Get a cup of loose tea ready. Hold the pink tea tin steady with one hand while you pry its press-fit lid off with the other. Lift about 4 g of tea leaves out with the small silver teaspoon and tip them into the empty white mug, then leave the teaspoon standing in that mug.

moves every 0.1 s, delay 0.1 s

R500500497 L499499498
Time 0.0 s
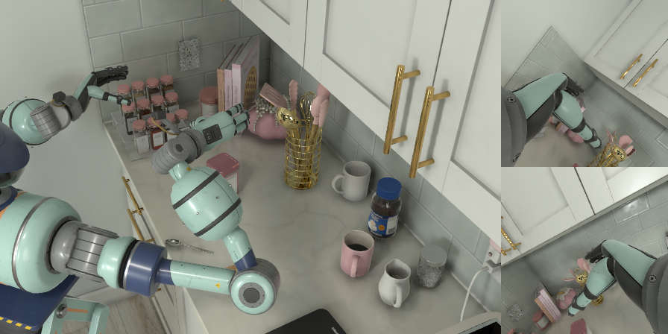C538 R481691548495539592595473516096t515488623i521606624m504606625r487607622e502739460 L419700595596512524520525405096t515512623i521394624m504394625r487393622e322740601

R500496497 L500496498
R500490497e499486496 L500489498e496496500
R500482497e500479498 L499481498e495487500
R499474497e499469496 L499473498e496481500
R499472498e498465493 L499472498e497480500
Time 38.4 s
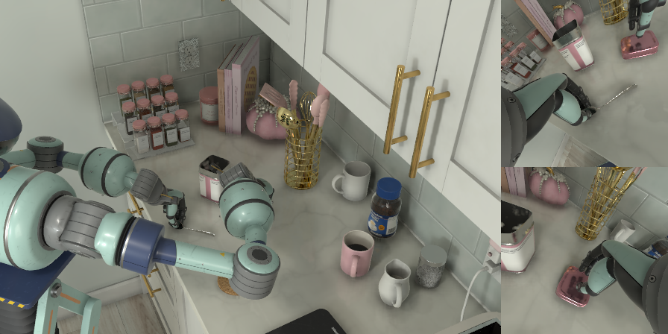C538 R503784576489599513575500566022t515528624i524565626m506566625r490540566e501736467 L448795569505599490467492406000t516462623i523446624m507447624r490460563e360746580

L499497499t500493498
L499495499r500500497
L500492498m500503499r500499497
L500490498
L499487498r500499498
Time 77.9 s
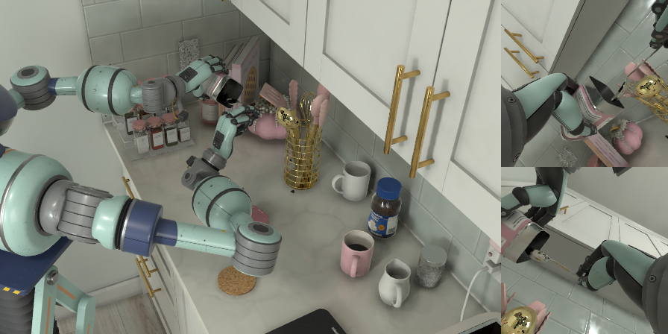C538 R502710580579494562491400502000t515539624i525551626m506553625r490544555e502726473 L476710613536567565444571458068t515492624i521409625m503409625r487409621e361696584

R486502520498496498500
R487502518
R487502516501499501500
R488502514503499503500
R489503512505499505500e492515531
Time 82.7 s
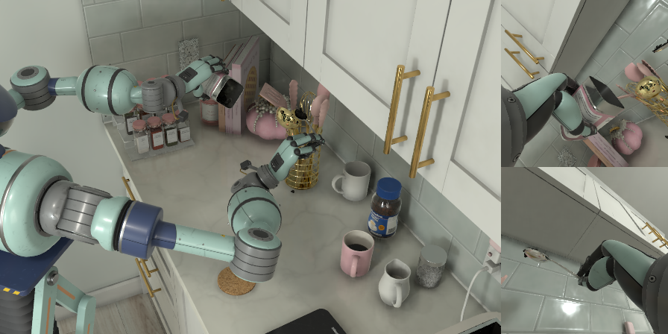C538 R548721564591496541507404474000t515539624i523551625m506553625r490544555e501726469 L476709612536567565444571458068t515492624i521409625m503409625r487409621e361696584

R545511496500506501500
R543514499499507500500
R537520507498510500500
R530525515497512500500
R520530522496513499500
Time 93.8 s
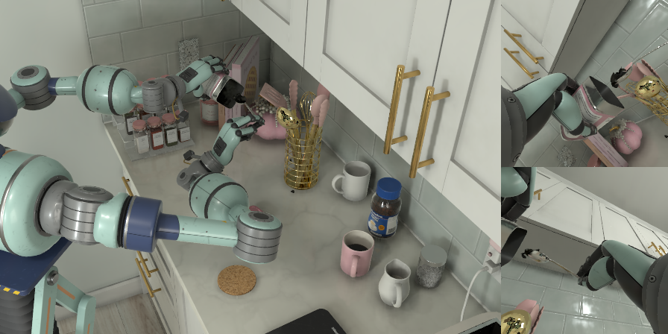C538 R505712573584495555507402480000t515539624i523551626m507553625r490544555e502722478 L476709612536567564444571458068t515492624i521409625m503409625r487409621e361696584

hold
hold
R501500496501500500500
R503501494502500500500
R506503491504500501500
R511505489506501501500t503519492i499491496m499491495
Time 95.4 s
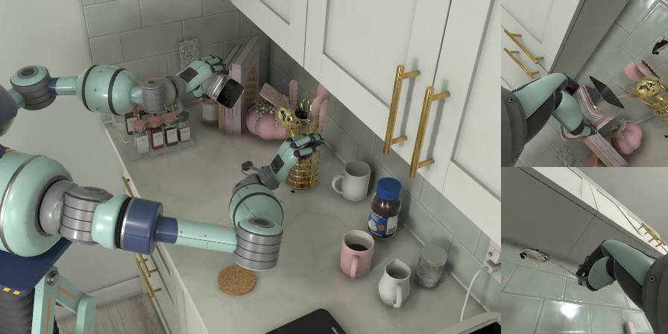C538 R545721564591491541504404471000t515540624i525551626m507553625r490544555e502721472 L476709613536567564444571458068t515492624i521409625m503409625r487409621e361696584

R544510495500506501500e499509523
R544510497500507500500e498512528
R540517503498509501500
R535522510497511501500
R527527518496513501500
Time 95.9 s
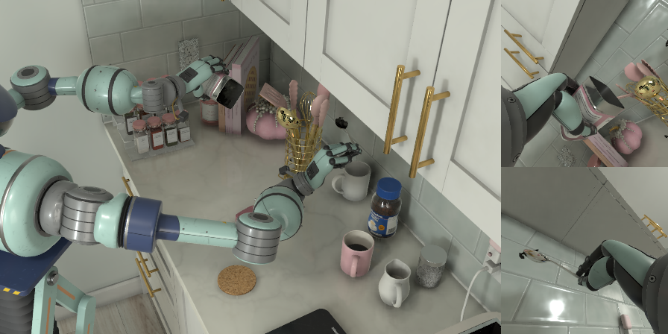C538 R569728564595492529501404472000t515540624i525551626m507553625r490544555e502724479 L476709612536567565444571458068t515492624i521409625m503409625r487409621e361696584

R517529523495514501500
R508528524494513502500
R503525521494511502500
R501522517494510503500
R498523513492510505500
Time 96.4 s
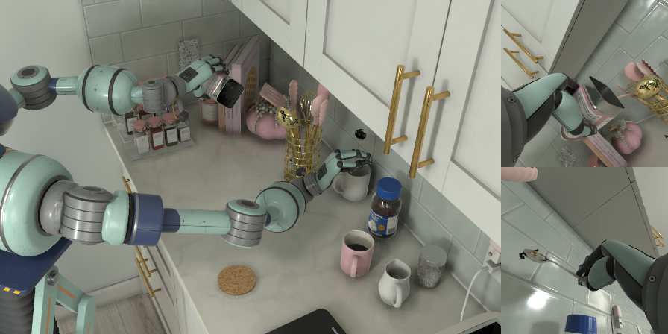C538 R578744575600497506498402482000t515540624i525551626m507553625r490544555e493738508 L476710613536567564444571457068t515492624i521409625m503409625r487409621e361696584

R496524509489510509500t504519492
R494524504487508511500
R493520501486507512500
R493515500484505510500
R495510502482503508500
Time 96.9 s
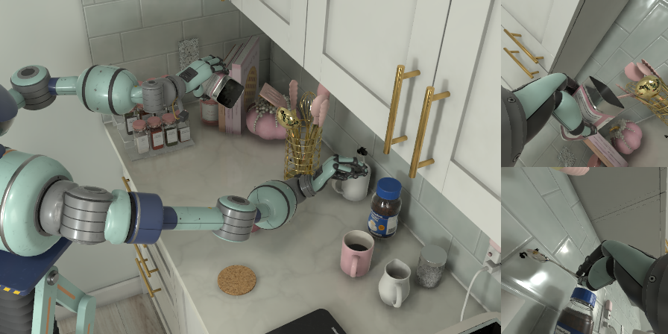C538 R576756578599512491513401502000t516540624i525551626m507553625r490544555e489741512 L476710613536567564444571457068t515492624i521409625m503409625r487409621e361696584

R498505503481501506500
R499501505481499504500
R499498507481497501500
R499497507481495500500e499495508
R500497508482493499500e499494507
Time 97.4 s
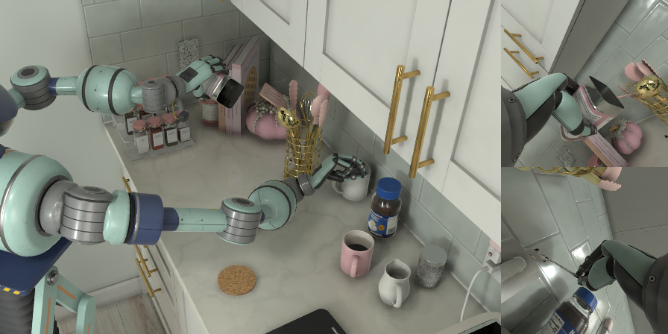C538 R576759583598515487519410539000t516540624i525551626m507553625r490544555e493737507 L476709613536567564444571457068t515492624i521409625m503409625r487409621e361696584

R501495508483491498500
R501496510484489498500
R501495510484489497500
R501496510483489497500
R501496510483489497500
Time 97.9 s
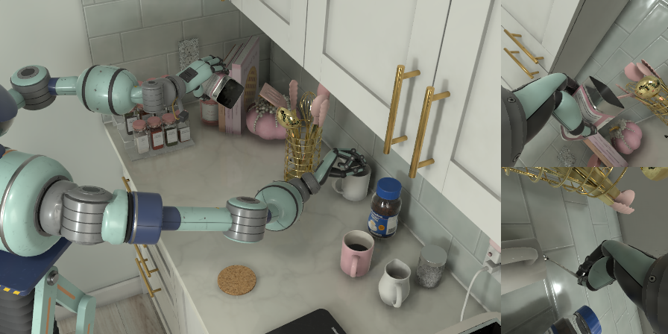C538 R578757589600509499507423564000t516540624i525551626m507553625r490544555e496733503 L476709612536567564444571458068t515492624i521409625m503409625r487409621e361696584

R501494509484489498500
R501495509484490498500
R502494509484490497500
R501495510483489497500
R501494509483489498500
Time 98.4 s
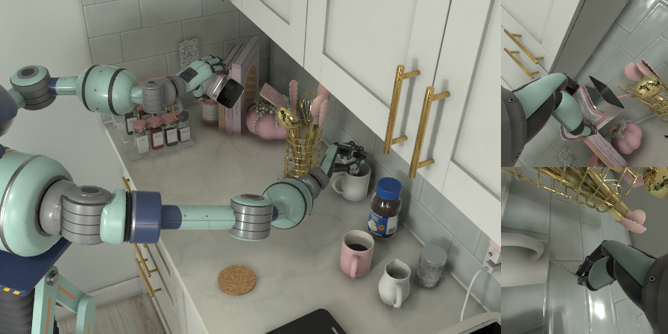C538 R579755596598506517488449585000t516540624i525551626m507553625r490544555e499726498 L476709613536567564444571458068t515492624i521409625m503409625r487409621e361696584

R501494509483489498500
R500494509485490498500
R500495508486491498500
R499495507487491498500i496491496e495493520
R498495505489492498500
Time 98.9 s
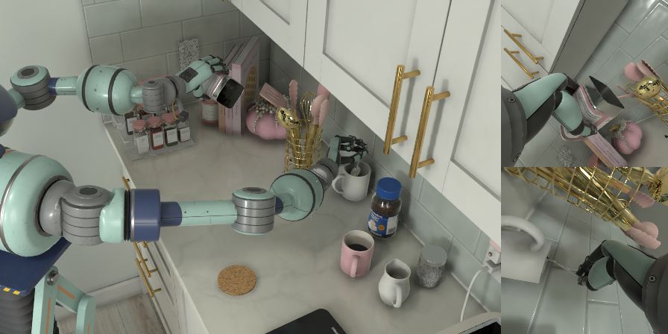C538 R580754602595509531473472592000t516540624i525551626m507553625r490544555e500722498 L476709612536567565444571458068t515492624i521409625m503409625r487409621e361696584

R498495504491494498500
R497496502493496499500
R497497501495497500500t504519493i497489496
R496497499497498500500
hold
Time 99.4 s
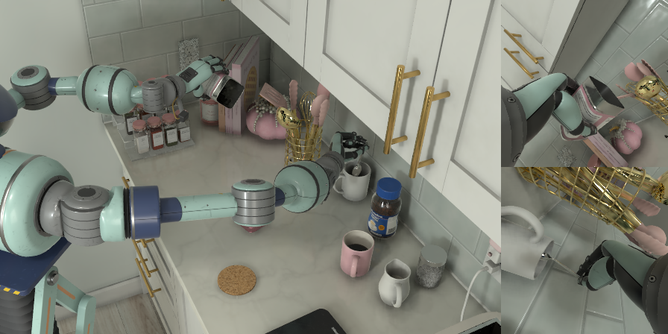C538 R581752605592512538464486592000t516540624i524552626m507553625r490544555e500718500 L476709613536567564444571458068t515492624i521409625m503409625r487409621e361696584

hold
hold
hold
R495498498
hold
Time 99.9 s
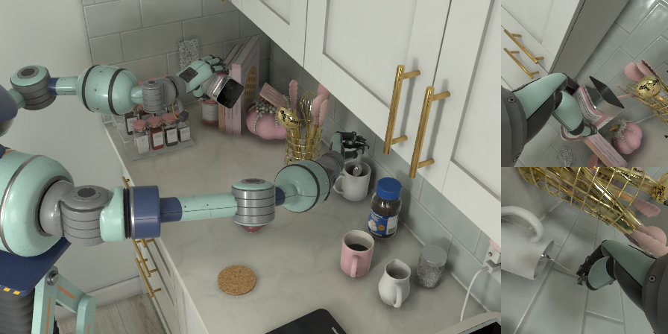C538 R581752605592512538463486592000t516540624i524552626m507553625r490544555e500717500 L476709613536567564444571458068t515492624i521409625m503409625r487409621e361696584

hold
hold
hold
hold
hold
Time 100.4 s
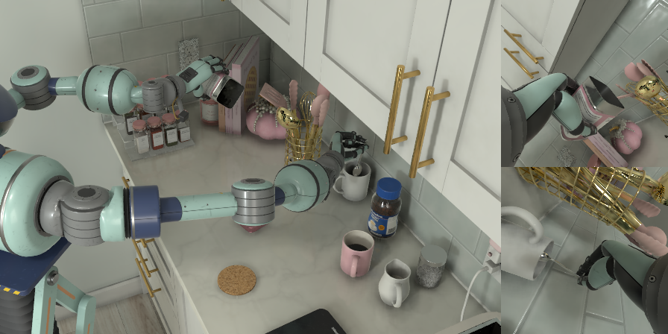C538 R581752606592512538463486592000t516540624i524552626m507553625r490544555e500717500 L476709613536567564444571458068t515492624i521409625m503409625r487409621e361696584

R495496496502499501500 L499498498502500501500
R496493494504498501500 L499496498504500502500
R497489490508497502500 L499494497506500504500
R497484487512496504500 L500493496508500506500
R496478483515496506500t502519492m499492496 L500494496509500507500
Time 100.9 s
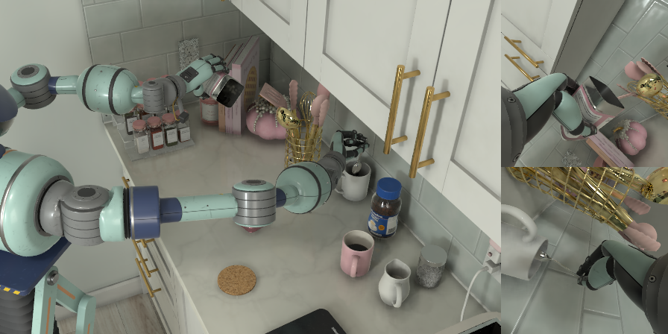C538 R581749604590511542461478589000t516540624i524552626m507553625r490544555e501717498 L476708613533565569441571462068t515492624i521409625m503409625r487409621e362695584

R493473479516495507500 L500495497508500506500
R487467473516495508500 L499496498
R480463468514494508500
R475461466512495508500 L498500498497500498500e501504500
R472461465511496508500 L498502498495500496500
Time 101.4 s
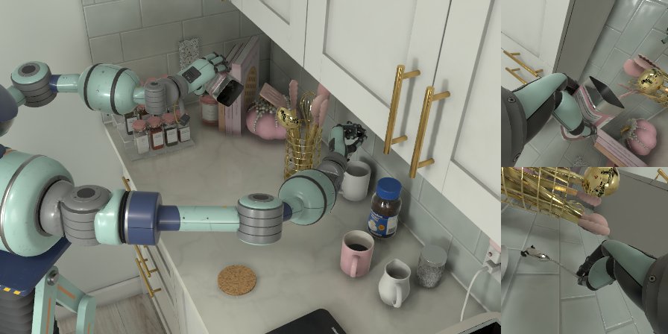C538 R574732590584510554458448575000t516540624i524552626m507553625r490544555e504712476 L476707612529561573436570467068t515492624i521409625m503409625r487409621e363692582

R470461465511496508500 L497504499492500494500
R468463466511496509500 L497505500491500493500
R465467470513496509500 L498504500492500494500
R461470473515497509500 L499503499495500496500
R459477477516499509500
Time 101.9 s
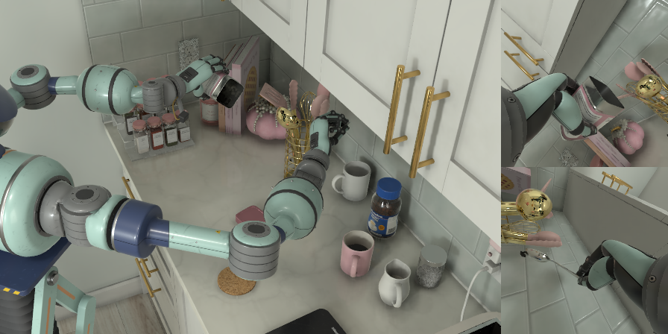C538 R556714575579510561464427558000t516540624i524551626m507553625r490544555e500709452 L476709613536567565443571458068t515492624i521409625m503409625r487409621e361696584

R457483481517500509500
R457490488518501509500
R458495493518502508500
R458499495518503508500
R458500496518503508500
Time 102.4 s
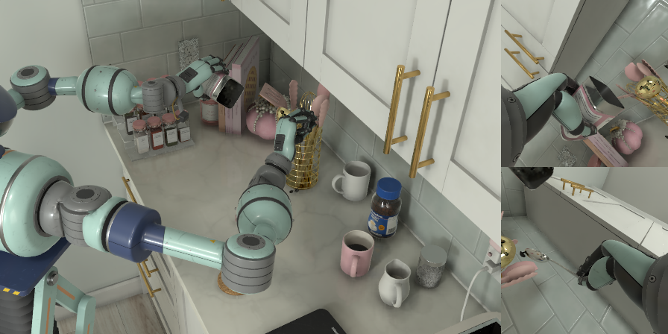C538 R536709569579503562476409535000t516540624i524551626m507553625r490544555e498709447 L476709612536567565444571458068t515492624i521409625m503409625r487409621e361696584

R457501496518503508500
R458500496518504508500
R457500497518504508500e512506549
R458500500517503507500e511505555
R462501513511501504500
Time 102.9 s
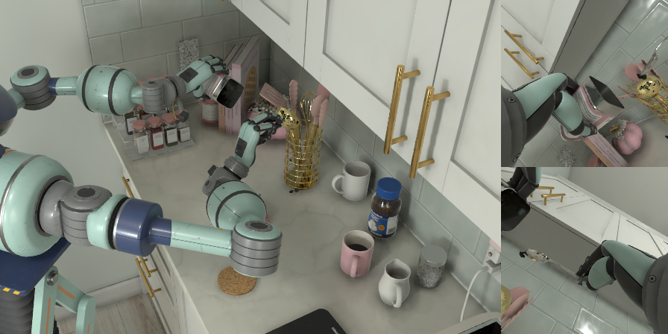C538 R515708567582496557492400505000t515540624i524551626m507553625r490544555e502711458 L476709612536567565444571458068t515492624i521409625m503409625r487409621e361696584

R468502526503499500500
R476502533497495497500
R482503532494492495500
R485504528494492495500
R485503524496494496500
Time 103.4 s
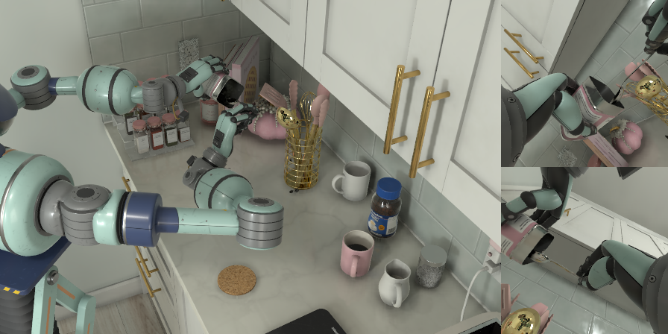C538 R501710582577493563489401503000t515540624i524551626m507553625r490544555e504713477 L476710613536567565444571458068t515492624i521409625m503409625r487409621e361696584

R486503521498496498500e498500533
R487502518500498500500
R487502516501499502500
R487503515502499503500
R489504512504499504500
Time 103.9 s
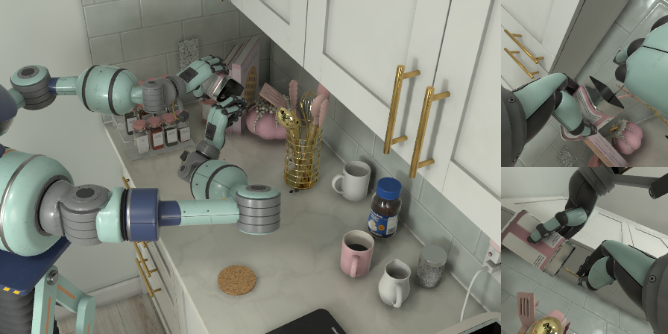C538 R494712594574494567489401503000t515540624i524551626m507553625r490544555e502713491 L476710613536567565444571458068t515492624i521409625m503409625r487409621e361696584

R490505510506500506500
R491506509508500508500
R491504509510500509500
R493500506510500510500
R496494502510500510500e491513522
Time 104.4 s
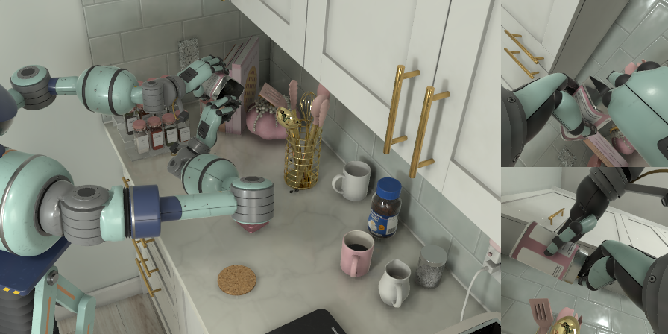C538 R490714599574494567501400490000t515540624i524551626m507553625r490544555e500717501 L476709613536567565444571458068t515492624i521409625m503409625r487409621e361696584

R501493495509501508500e494514512
R505494489506502506500t505519492i497491496e496513505
R509496481503503503500e500513493
R512497476501503500500e502514484
R515498472500504499500
